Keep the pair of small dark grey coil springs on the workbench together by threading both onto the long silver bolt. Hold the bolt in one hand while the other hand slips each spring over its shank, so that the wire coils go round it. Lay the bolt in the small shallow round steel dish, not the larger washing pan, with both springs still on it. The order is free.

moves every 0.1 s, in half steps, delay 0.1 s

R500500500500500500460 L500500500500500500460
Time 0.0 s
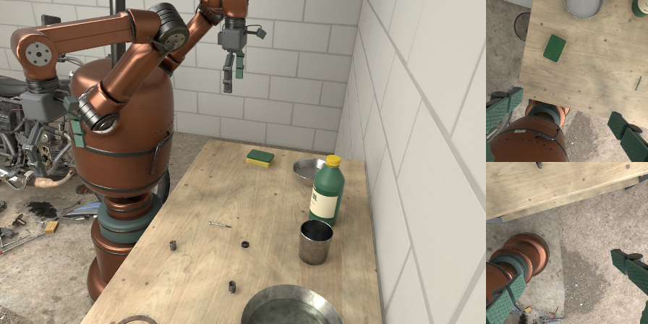C531 R394615440500600500477500403138e450549510 L497597537500600500477500403138e477550622

R504502499500498500460 L498504494500500500460
R510508497500496497460 L495512484498500501460
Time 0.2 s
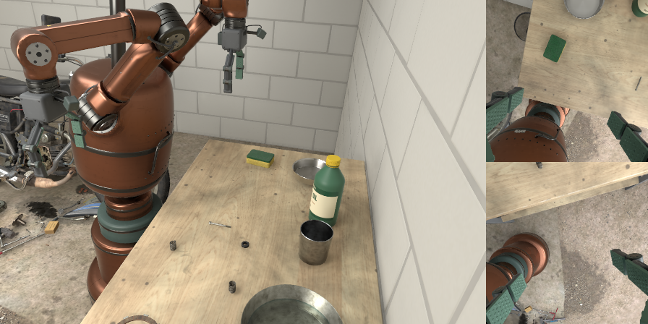C531 R394615440500600500477500403136e450549510 L497597536500600500477500403134e477550622

R524518495502490493460 L492530463497500500460
R540532490502484489460 L488552438496500501460
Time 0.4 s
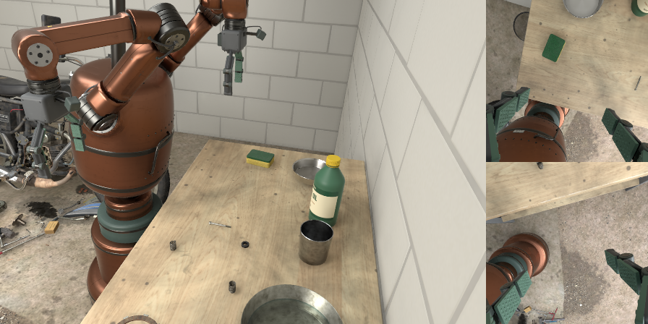C531 R395616440501600500479500402120e450549510 L496598535500600500477499403119e477550621

R559544485502478483460 L483572415496500501460
R574556481503472480460e488490494 L478584399494500502460e505532428
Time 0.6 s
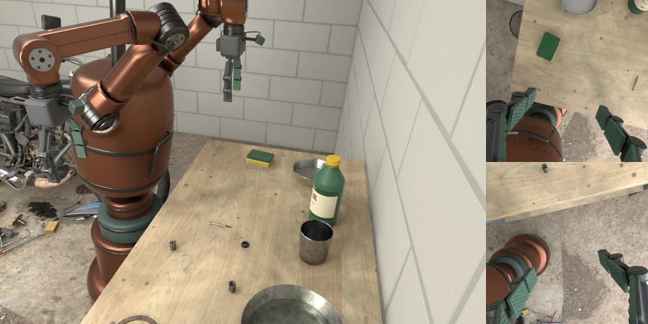C531 R399618439504600501483501401102e450549509 L495602530500600498477498403101e477551618

R583562477503468478460 L478590391491500502460e502534423
R586566477505466476460 L476590390491500502460
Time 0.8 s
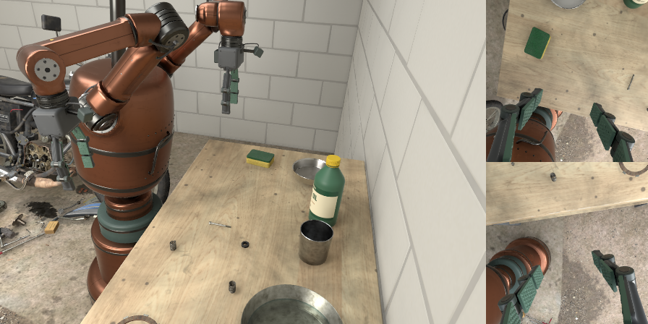C531 R405623437509600502492503400084e449548509 L494609521499600497477497403082e478554612

R589566478503468475460 L478590389490500500460
R589566478503468475466 L477592387491500502461
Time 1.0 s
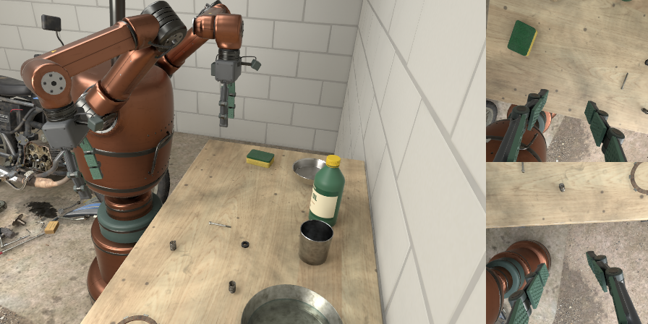C531 R412629435515599505502505400066e448548507 L492617512498600495477495403064e478557605

R589566478502468476500e481494462 L477592387491500502500e490554412
R589564478503466475500 L477592387491500502500e485560411
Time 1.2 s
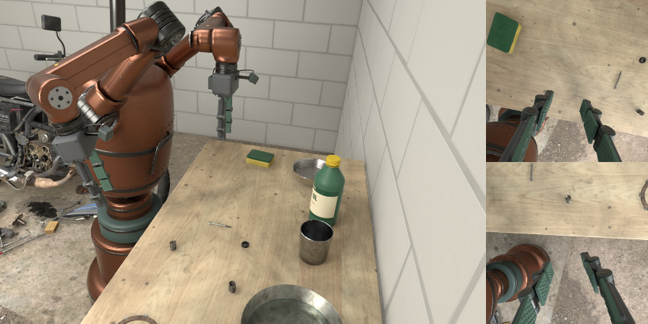C531 R420634433521597508511506401048e447547505 L490625503498600493477493403046e478561598

R589564478502466473500 L477592387490500500500e479562410
R589564478502466473500 L478592389490500500500e475570408
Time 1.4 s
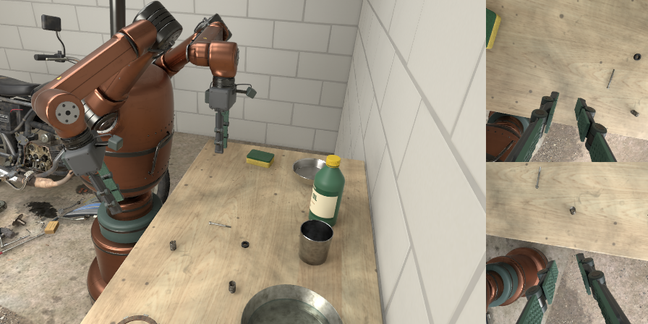C531 R427640431527596512521506402037e445547501 L488632494497600491477491403030e477566590

R589566478502466476500 L477594387490500500500e468576409
R587566476502466476500 L478592386490500500500e457582407
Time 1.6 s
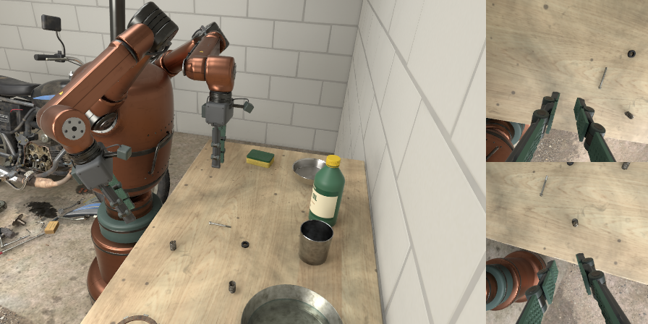C531 R434645429532593516531505405037e444547496 L486640484497599489477489403030e475572582

R581562478502470476500 L478588391490500500500e452588408
R573556480503472478500 L480582397490500500500e441588406
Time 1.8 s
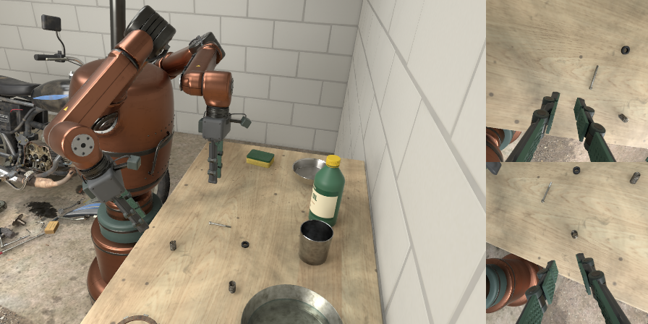C531 R442651428536591520541504409037e443548491 L485648475497599487477486404030e472579574

R559544485501478482500 L483570415
R543530490500484487500 L487552437493500500500
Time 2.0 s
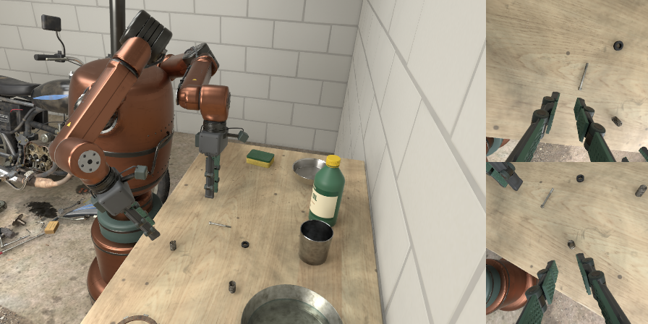C531 R447656426540588524548502412037e442550485 L483655466496599485477484404030e467587566

R525516496 L494530462
R512506499499496496500
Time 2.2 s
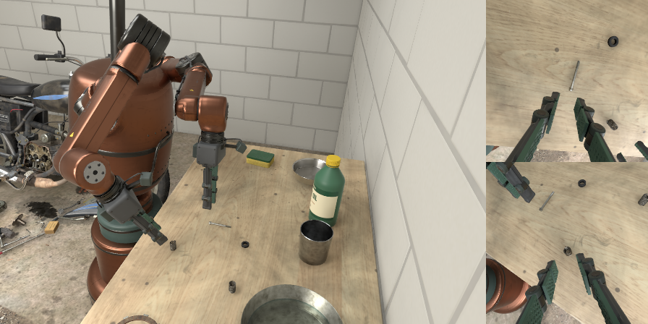C531 R451658425542587526552501415037e441552481 L481659461496599483478483404030e461593560

L501502494
hold
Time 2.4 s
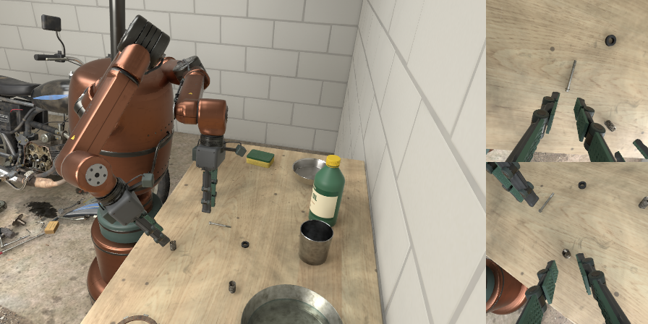C531 R452659425542587527553500415037e441552480 L482660460496598482477482404030e459596558

hold
hold
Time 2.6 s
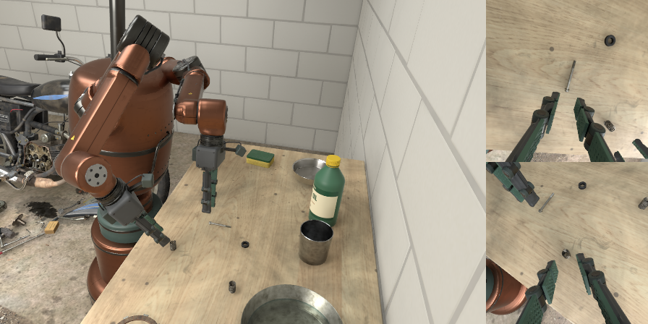C531 R452659425543586527553500415037e441552480 L481660460496598482477482404030e459596558

hold
hold
R498498501
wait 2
R504504505500500500497 L500506500500500500488
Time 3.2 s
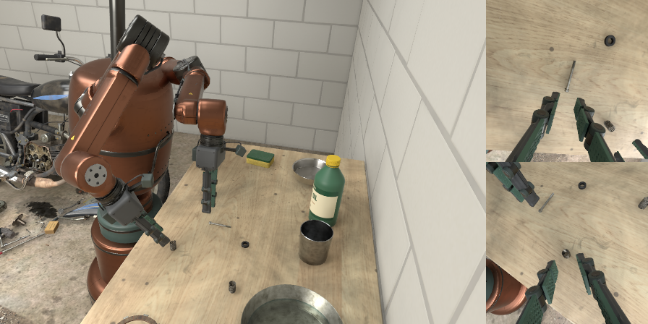C531 R452659425543586527553500415037e441552480 L482660460496598482478482404030e459596558

R507514510 L499518498
R515528513 L496534495502500499500
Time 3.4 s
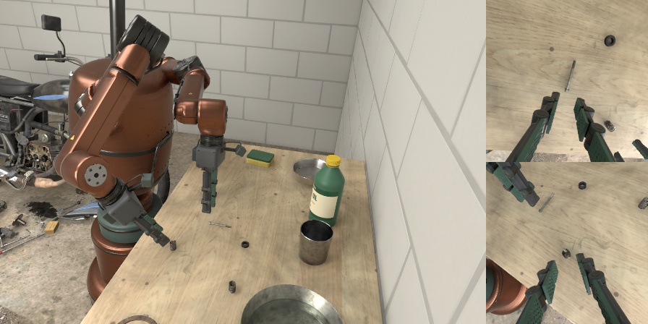C531 R452659425543586527553500415036e441552480 L482660460496598482478482404028e459596558

R519538515 L496546495
R519542515 L497546492
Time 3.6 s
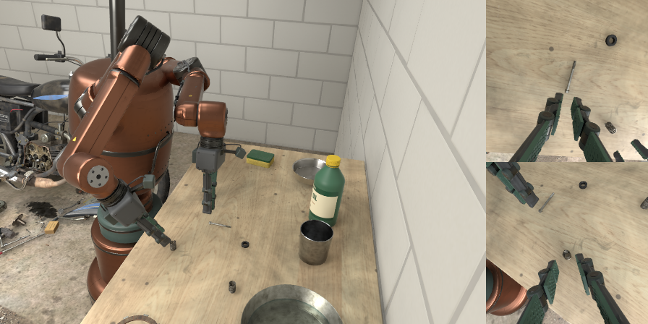C531 R453661426543586527553500415034e441553480 L482662459496598482478482404018e459597557

R518540514 L498540494
R514532512 L498532494
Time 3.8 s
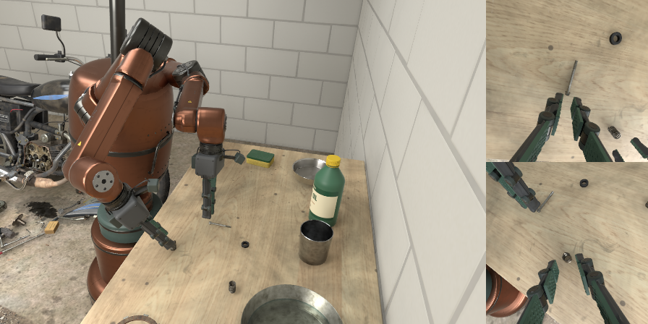C531 R455664427543586527553500415034e443554480 L481667459496598483477483404018e459600556

R512524509 L498524497
R508514507 L499514498
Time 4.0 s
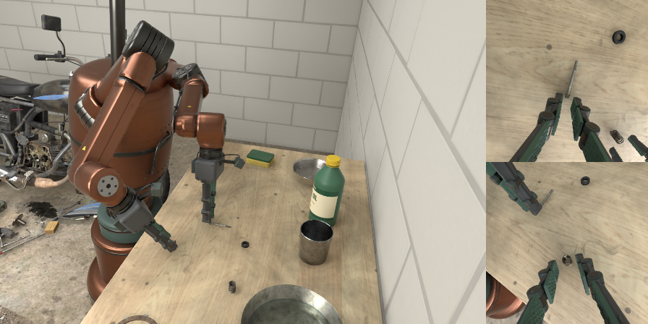C531 R456667428543586527553500415034e444556479 L481670458496598483477483404018e458602556

R505508504 L500508500
hold
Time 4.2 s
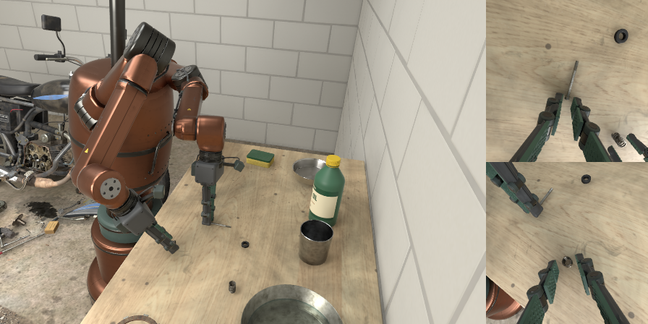C531 R457669428543586527553500415034e444556479 L481671458496598483477482404018e458603555

hold
hold
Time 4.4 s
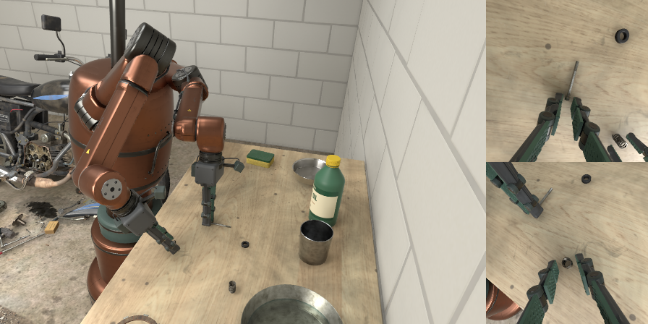C531 R457669429543586527553500415034e445556479 L481672458496598483477483404018e458603555

R498498501500500500467 L498500501501500502482
hold
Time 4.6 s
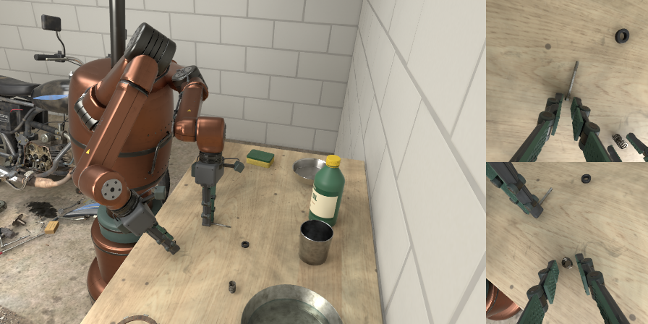C531 R457670429543586527553500415034e445556479 L481672458496598483477483404018e458603555

hold
hold
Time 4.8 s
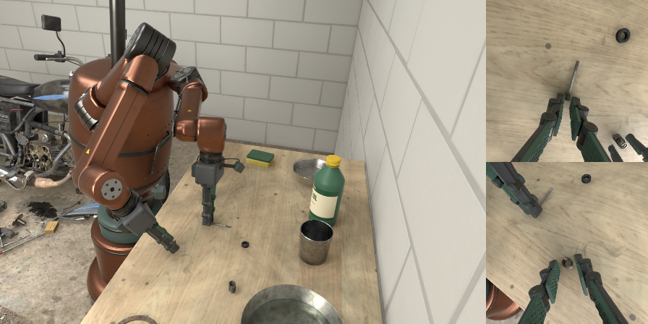C531 R457669429543586527553500415026e445556479 L481672458496599483478483404010e457604555

hold
hold
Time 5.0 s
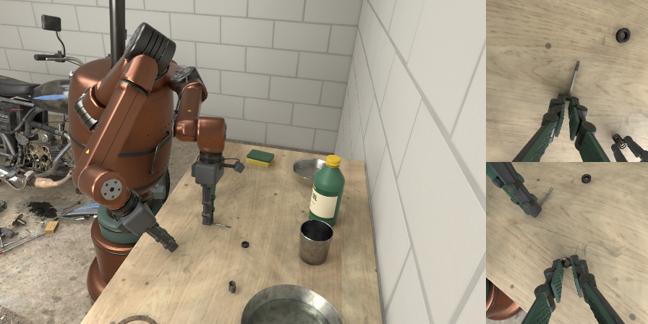C531 R457669429543586527553500415017e444556479 L481672458496599483478483404009e457604555

hold
hold
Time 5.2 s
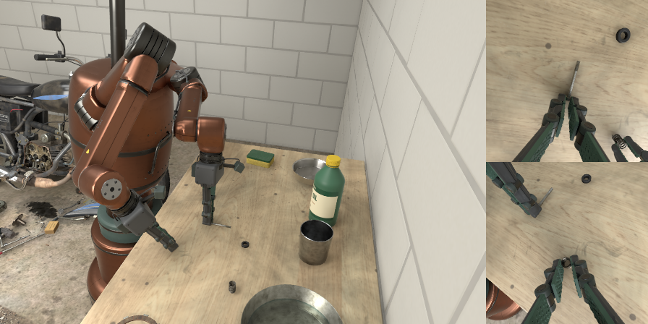C531 R457669429543586527553500415016e444556479 L481672458496599483478483404008e457604554

hold
hold
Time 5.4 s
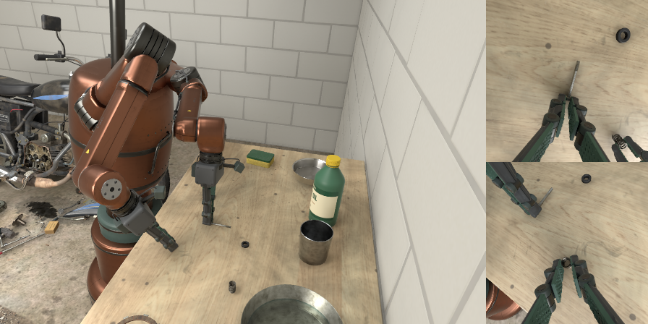C531 R457669429543586527553500415016e444556479 L481672458496599483478483404008e457604554

R501494502 L501492502498502497500
R503488500501502502500 L503486500495506494500
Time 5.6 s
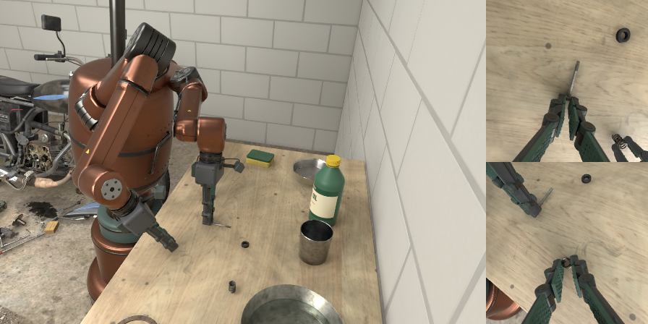C531 R457669429543586527553500415016e444556479 L481672458496599483478483404008e457604554

R506476501504504502500e502500506 L508472501490514487500e536452531
R508462501508504504500e498492511 L514462499487522483500e539442538
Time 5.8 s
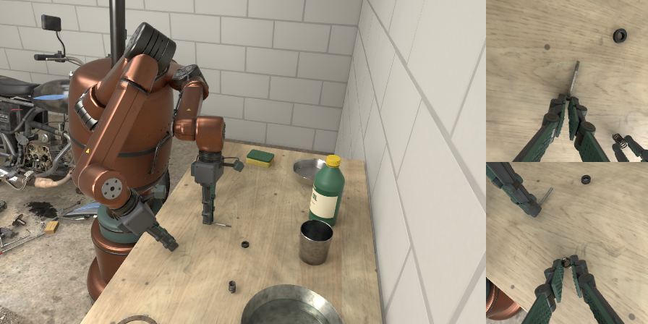C531 R457669429542586527553501415016e445556480 L481671458498598482475482405008e459602556

R514448502512506503500 L518462497483528478500
R518436501516508505500 L519470495482532476500
